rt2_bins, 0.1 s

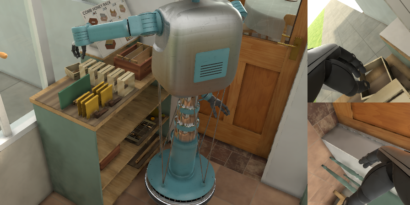R 60 -292 609, -85 -6 -52, 23 -93 -27, 96, tips 15 -12 123, 21 106 124, 4 106 125. L 508 483 942, 0 1 -100, -81 -59 0, 18, tips 16 -30 125, 24 -63 126, 7 -64 125. Base. Camera -1209 752 1822, 74 -33 -58, -39 -92 3

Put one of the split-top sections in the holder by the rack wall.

0 128 128 128 128 128 128 0 128 128 128 128 128 128 128 128 128 119 121 130 128 128 128 121 128 132 128 128 124 128 128 123 128 128 128 128
